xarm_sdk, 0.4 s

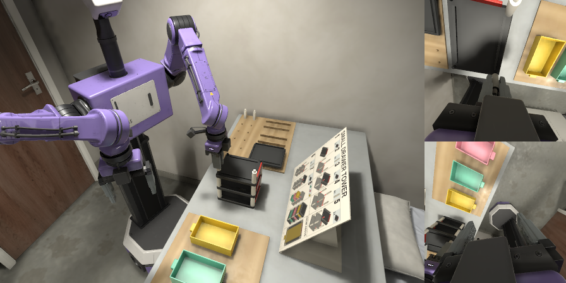R 474 -268 327, 0 0 -100, -58 -82 0, 94. L 492 53 200, 0 1 -100, 33 -94 -1, 16. Base. Camera 941 -434 821, -55 57 -62, 75 65 -7
right.set_servo_cartesian([474.0, -268.1, 327.3, -179.9, 0.1, -35.2])
right.set_gripper_position(850)
left.set_servo_cartesian([492.0, 53.2, 200.0, -179.7, -0.2, 19.4])
left.set_gripper_position(143)
base.move(0.0, 0.0, 0.0)

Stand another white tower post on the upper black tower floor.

right.set_servo_cartesian([473.6, -267.3, 327.6, -179.9, 0.1, -35.2])
left.set_servo_cartesian([492.4, 50.8, 196.1, -180.0, -0.3, 19.4])
left.set_gripper_position(0)
base.move(-0.1, 0.0, 0.0)
